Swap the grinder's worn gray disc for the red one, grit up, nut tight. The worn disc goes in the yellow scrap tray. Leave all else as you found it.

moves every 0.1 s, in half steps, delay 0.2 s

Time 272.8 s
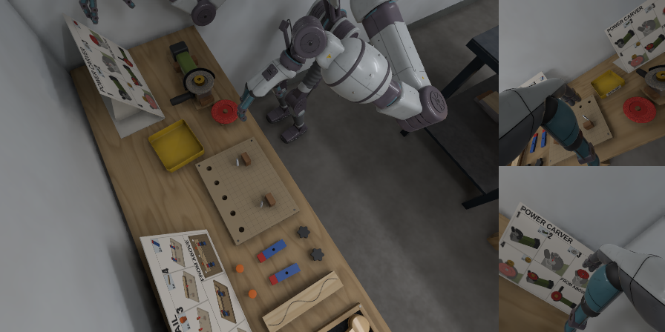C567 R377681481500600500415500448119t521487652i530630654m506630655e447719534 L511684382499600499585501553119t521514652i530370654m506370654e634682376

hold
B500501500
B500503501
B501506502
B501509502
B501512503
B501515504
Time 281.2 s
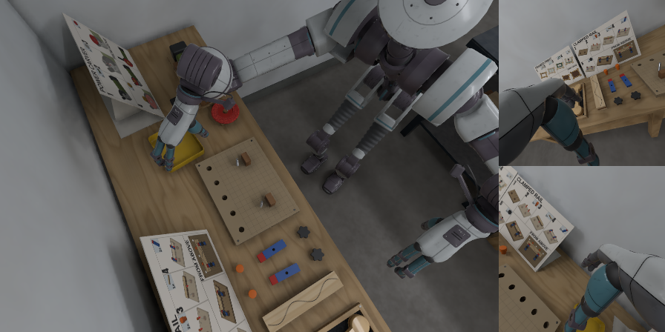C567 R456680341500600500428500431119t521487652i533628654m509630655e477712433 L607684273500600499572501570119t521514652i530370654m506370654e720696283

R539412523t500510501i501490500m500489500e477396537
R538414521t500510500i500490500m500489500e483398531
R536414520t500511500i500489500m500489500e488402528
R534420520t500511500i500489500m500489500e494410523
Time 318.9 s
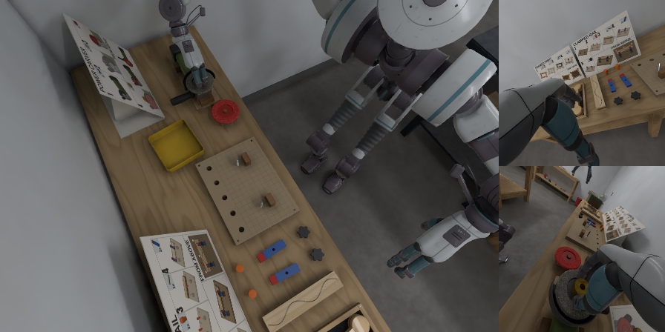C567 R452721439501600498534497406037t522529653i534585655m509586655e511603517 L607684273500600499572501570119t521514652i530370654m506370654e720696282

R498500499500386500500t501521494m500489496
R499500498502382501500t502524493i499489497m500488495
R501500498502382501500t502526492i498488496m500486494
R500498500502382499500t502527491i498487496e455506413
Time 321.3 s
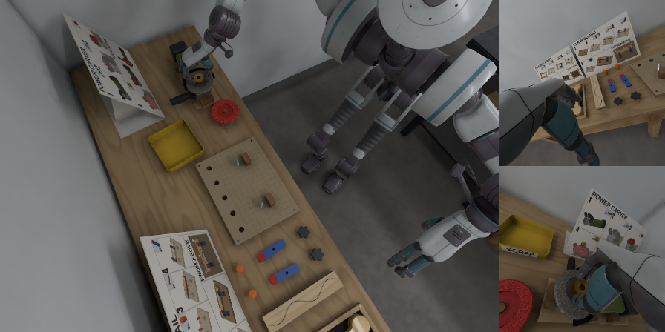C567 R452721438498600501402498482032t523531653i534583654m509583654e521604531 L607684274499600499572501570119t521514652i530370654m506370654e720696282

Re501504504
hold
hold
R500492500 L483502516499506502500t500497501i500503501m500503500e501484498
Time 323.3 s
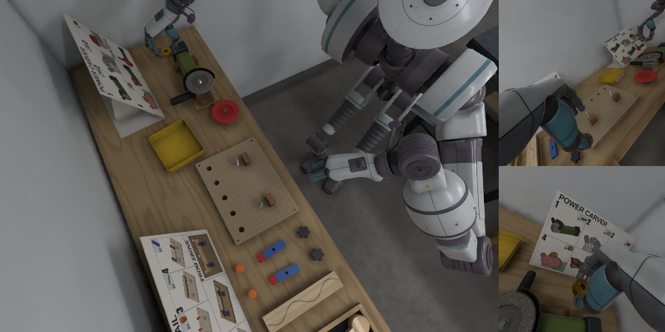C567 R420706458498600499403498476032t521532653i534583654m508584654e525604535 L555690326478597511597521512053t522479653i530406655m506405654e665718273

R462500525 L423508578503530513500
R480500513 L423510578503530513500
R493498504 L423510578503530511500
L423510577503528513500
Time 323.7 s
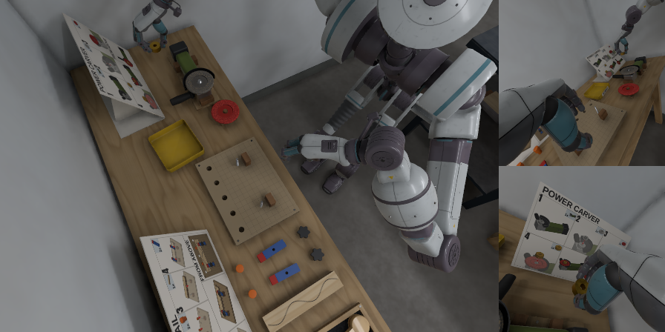C567 R410706465498600499403498476032t521532653i534583654m508584654e521610537 L538692342473595517595529492054t521479653i530405655m506405654e646725276

L421510576505528514500
L421510578505528514500
Rt504528491i498489497m500486495 L420510580503528513500
L421510578503528513500e420528551
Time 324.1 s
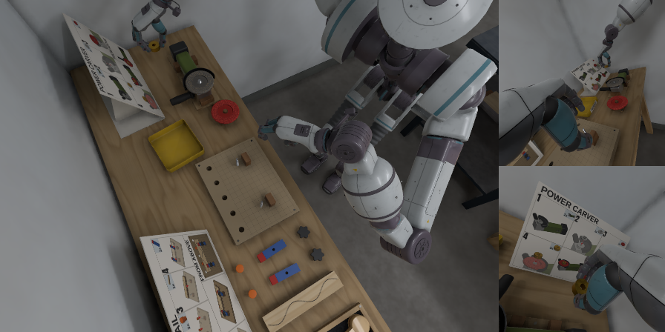C567 R409706465498600500403498476032t521532653i534583654m508584654e521611537 L522693358470592524589536474054t521479653i530405655m506405654e628730283

L421510578503530513500
L421512578503530511500
L421510578503528513500
L421510578503528513500e441478526
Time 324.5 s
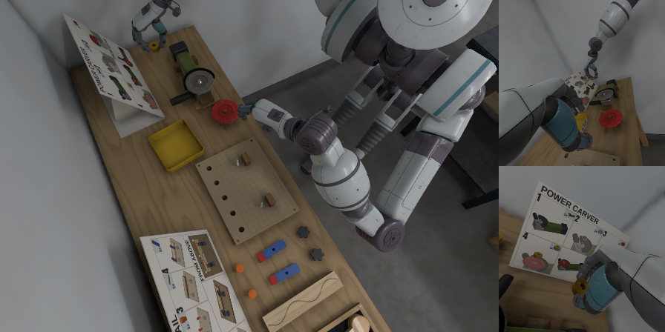C567 R409706465498600500403498476032t522532653i534584654m509584654e521611537 L505695375468589532579543456054t521479653i530405655m506405654e611735293

L421510578503528513500e448446502
L420508574503528511500e442454515
L419512576505528512500e431486550
L419510577505528512500
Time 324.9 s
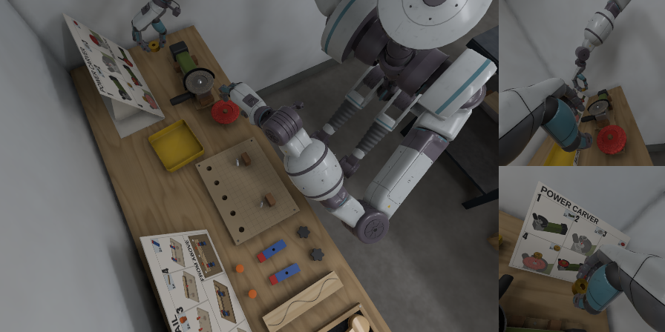C567 R409706465497600500403497476032t522532653i534584654m509584654e521611537 L489697392469587539564549442054t521479653i530405655m506405654e597730299

L421512576503528513500
L429516572503526511500
L439522564501522511500e448490554
L454532556e466472520
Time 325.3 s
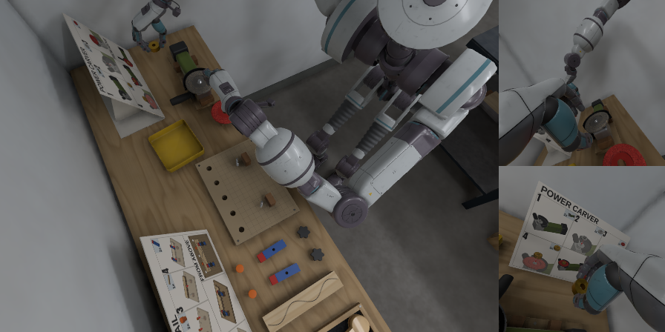C567 R409706465498600500403497476032t522532653i534584654m509584654e521611537 L473699407471583547547555431054t521479653i530405655m506405654e582728311

L465536546e481458495
L475544539502500501500e489458487
Rt502527492i498488497 L478544534e492460485
L482542528e493466486
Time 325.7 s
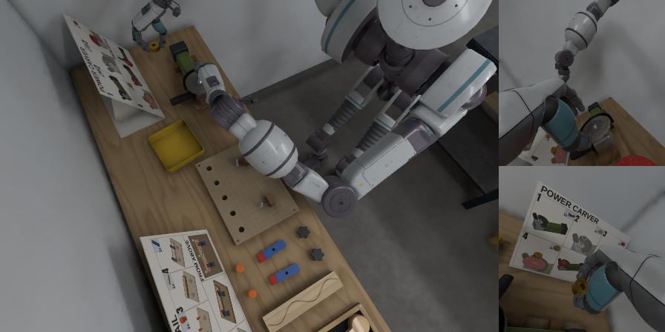C567 R409706465498600500403498476032t522532653i534584654m509584654e521611537 L464705418473582549540557428054t521479653i530405655m506405654e573723318

L488532522e494472490
L495516511e498482493
L499506502
hold
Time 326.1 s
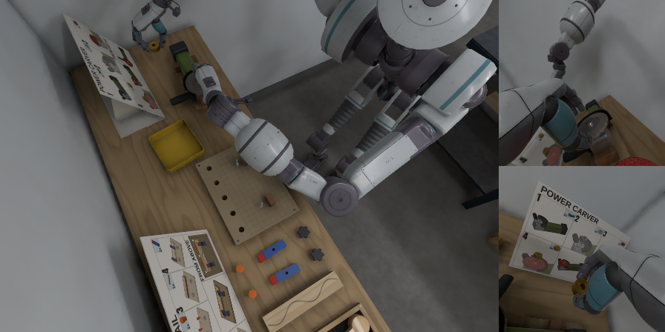C567 R409706465498600499403497476032t522532653i534584654m509584654e521611537 L460713425473582550540557428054t521479653i530405655m506405654e571715316

hold
hold
L496514505e499492498
L494530509e498484493
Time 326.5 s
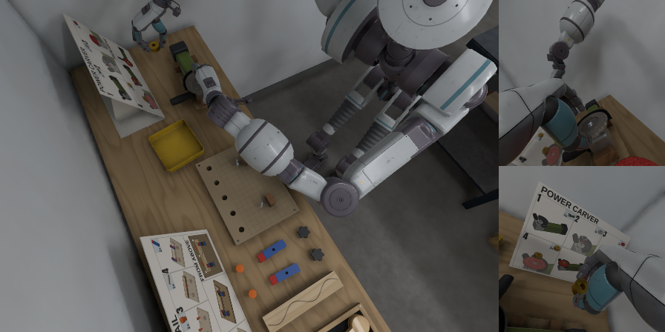C567 R409706465497600499403497476032t522532653i534584654m509584654e521611537 L460713425472582550540557428054t521479653i530405655m506405654e571715316

L492542508e498482493
L492544508e497484495
L491540510e494484500
L491534512e494482500
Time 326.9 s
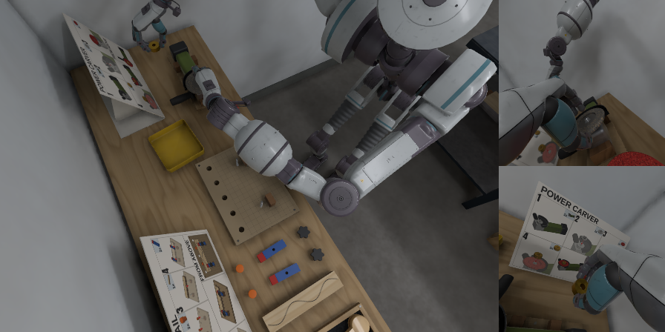C567 R409706465497600499403497476032t522532653i534584654m509584654e521611537 L458720426472582550540557428054t521479653i530405655m506405654e571712315

L490522514e491480504
L489514516e490482506
L491504516e487482509
L491502516e487480509
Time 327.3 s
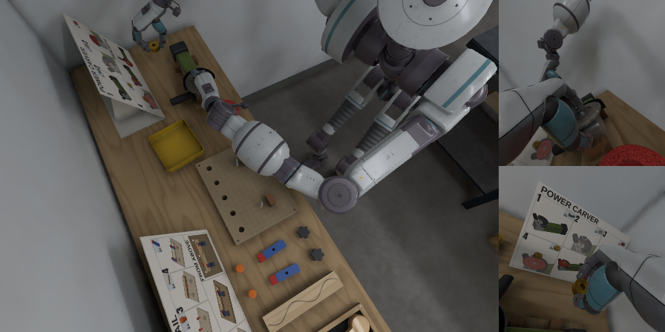C567 R409706465497600499403497476032t522532653i534584654m509584654e521611537 L456725429472582550540558428054t521479653i530405655m506405654e569709315

L489500518e487478509
L491502516t500499500i500503500m500502500e487480509
L495496509t500498500i500502500m500501500e493486504
L500492500t500492499i500506499m500503499e499492498
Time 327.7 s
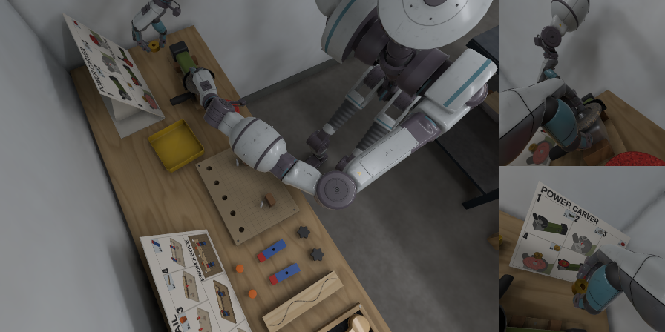C567 R409706465497600499403497476032t522532653i534584654m509584654e521611537 L454726432473582550540557428054t521479653i530405655m506405654e566705317

L503492497t501484498i500509498m500504499e501496496
L501494496t501484497i500510498m500505499e501496496
L501494496t501484497i500509498m500505499e501496496
L503496497t501492498i500504499m500503499e504496495
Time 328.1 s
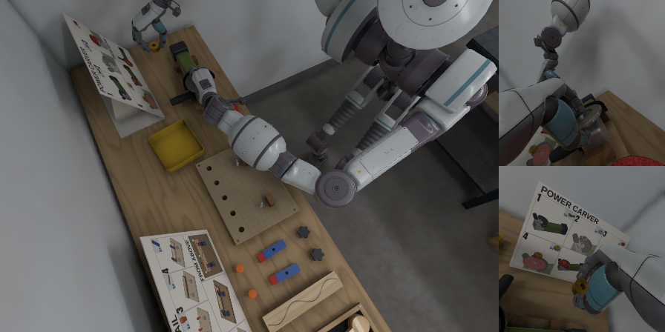C567 R409706465498600499403497476032t522532653i534584654m509584654e521611537 L454725433472582550540557428043t522472653i530411654m506408654e566703317

L503492497t500494499i500503500e504494495
L504490495t500499500i500500501e501494496
L504490495t500498499i500501500e502494494
Rt501527492 L502490494t500500499i500499500e502494494
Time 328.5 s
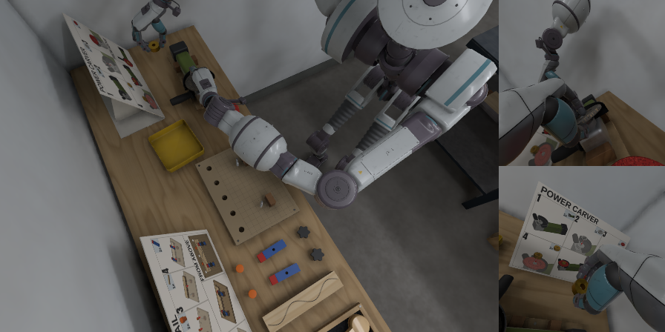C567 R409706465497600499403497476032t522532653i534584654m509584654e521611537 L455724432472582550539558428023t523459650i530419653m506413653e566702316

L501490496t500498499i500501499e501492496
L503488497t500500501i500499500e501492496
L503486497t500499500i500501500e501492496
L503486497t500497499i500502500m500501500e501494496
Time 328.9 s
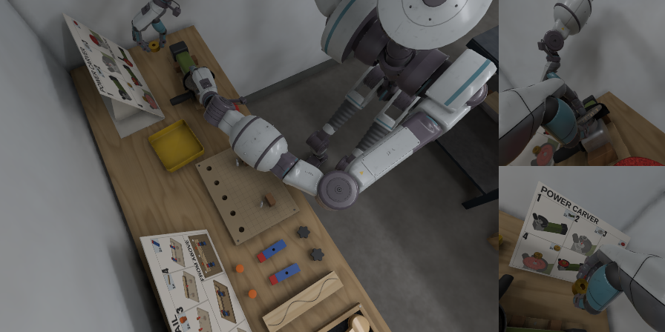C567 R409706465497600499403497476032t521532653i534584654m509584654e521611537 L455722431472582550539557428022t523459650i530419652m506413653e566701315

Lt501488497i500510498m500509499
L501496498
Li500508499
Lt501491498i500509498m500505500
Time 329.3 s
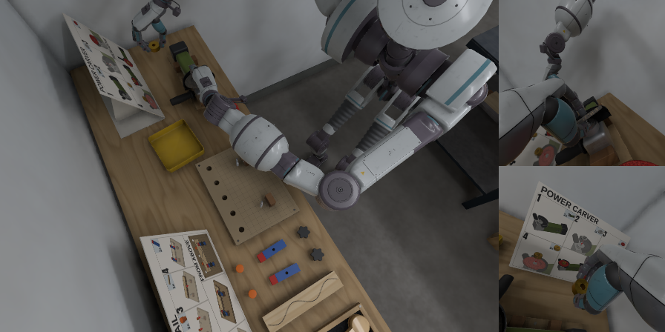C567 R409706465498600499403497476032t521532653i534584654m509584654e521611537 L456720431472582550539557428014t523455649i530423652m506418652e567700314

Lt501490498
Lt501489497i500510498m500505500
Lt501487496m500505499
Li499511497m500506499
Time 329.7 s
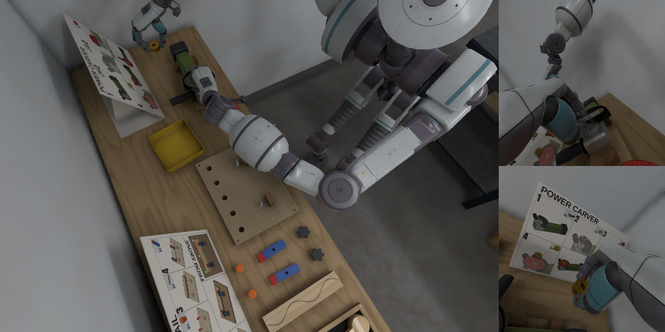C567 R409706465497600499403497476032t521532653i534584654m509584654e521611537 L456719430472582551539558428012t522454650i530424653m506421653e567700314

L500500500498498499500t502486495i499511496m500506498
Lt502485495i499512496m500506498
Lm500506498
L498502499
